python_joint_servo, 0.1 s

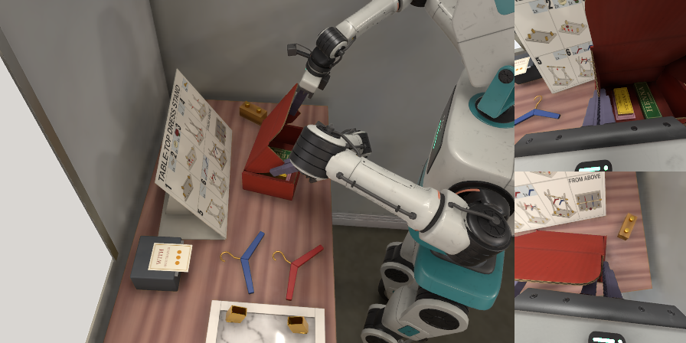R joints 112 39 -115 104 -92 64 60, 534 -167 170, 31 5 -95, 8 -100 -3, 12. L joints 104 0 -127 112 45 -82 136, 506 30 112, 77 12 -63, 17 -99 1, 2. Torso joints 397. Base. Camera 238 754 1066, 26 -57 -78, -91 -41 0
right.servo_j([1.946, 0.676, -2.012, 1.809, -1.598, 1.120, 1.053])
right.gripper.move(0.012)
left.servo_j([1.818, 0.006, -2.224, 1.950, 0.792, -1.426, 2.377])
left.gripper.move(0.002)
torso.move(0.397)
base.move(0.000, 0.000, 0.000)

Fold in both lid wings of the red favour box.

right.servo_j([1.944, 0.672, -2.008, 1.796, -1.580, 1.128, 1.037])
right.gripper.move(0.018)
left.servo_j([1.834, 0.024, -2.248, 1.983, 0.765, -1.399, 2.335])
left.gripper.move(0.000)
